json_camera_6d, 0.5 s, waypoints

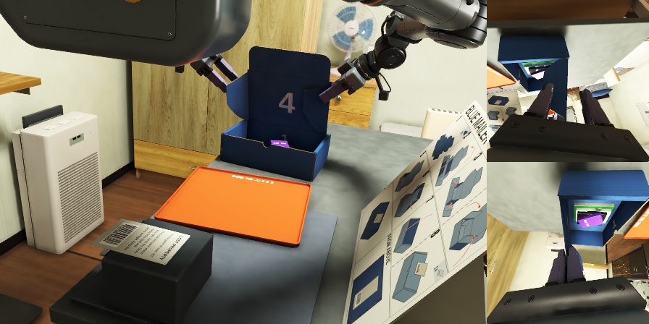R 231 -186 1193, -65 43 63, -35 56 -75, 7. L -43 -242 1289, 70 66 28, 34 -64 69, 55. Base. Camera 1403, 7 -92 -38
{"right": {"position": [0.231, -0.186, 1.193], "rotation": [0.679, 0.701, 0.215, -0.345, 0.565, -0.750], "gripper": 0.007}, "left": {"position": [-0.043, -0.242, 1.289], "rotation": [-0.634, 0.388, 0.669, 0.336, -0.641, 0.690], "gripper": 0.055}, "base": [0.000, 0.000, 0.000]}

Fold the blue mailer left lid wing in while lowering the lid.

{"right": {"position": [0.232, -0.187, 1.194], "rotation": [0.699, 0.666, 0.259, -0.270, 0.582, -0.767], "gripper": 0.000}, "left": {"position": [-0.002, -0.222, 1.260], "rotation": [-0.634, 0.388, 0.670, 0.339, -0.639, 0.691], "gripper": 0.055}, "base": [0.000, 0.000, 0.000]}
